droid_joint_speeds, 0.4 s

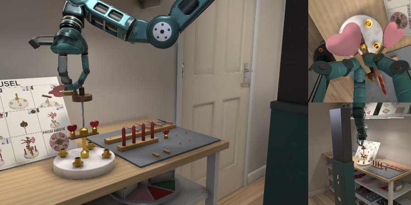R joints -45 37 79 38 -108 107, 392 389 1065, 7 -3 -100, 67 -74 7, 5, tips 0 -9 150, 14 8 153, -6 4 151. Torso joints 832. Base. Camera -368 689 1162, 77 -61 -18, -62 -78 0

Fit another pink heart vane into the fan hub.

[0.01, -0.04, -0.03, -0.01, 0.03, -0.06, 1.00, 0.000, 0.000, 0.000, 0.000, 0.000, 0.000, 0.000, 0.000, 0.000, 0.000, 0.000, 0.000, 0.000]
